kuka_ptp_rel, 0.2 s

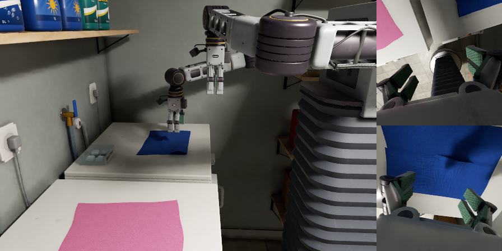R joints 69 43 -81 72 76 -81 -145, 665 -315 926, -1 -2 -100, -11 -99 2, 104. L joints 89 20 -81 98 -90 99 -103, 506 -31 1157, 0 0 -100, 0 -100 0, 112. Torso joints 454. Camera 538 931 1358, 6 -95 -32, -100 -6 0

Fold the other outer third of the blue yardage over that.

R: PTP_REL {A1 -0.52, A2 1.59, A3 0.19, A4 1.87, A5 -0.02, A6 1.04, A7 -3.95}
L: PTP_REL {A1 -0.02, A2 0.02, A3 0.00, A4 -0.04, A5 0.00, A6 -0.01, A7 -0.07}
